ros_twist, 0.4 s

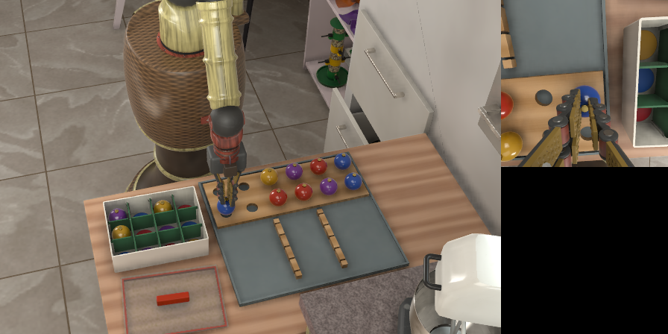R 568 -112 92, 0 0 -100, -20 -98 0, 9. Base. Camera 1717 -641 1557, -61 31 -73, 43 90 3

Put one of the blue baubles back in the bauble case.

twist: {linear: {x: -0.001, y: 0.003, z: 0.001}, angular: {x: 0.00, y: 0.00, z: 0.00}}
gripper: {position: 0.007}
cmd_vel: {linear: {x: 0.000, y: 0.000}, angular: {z: 0.000}}
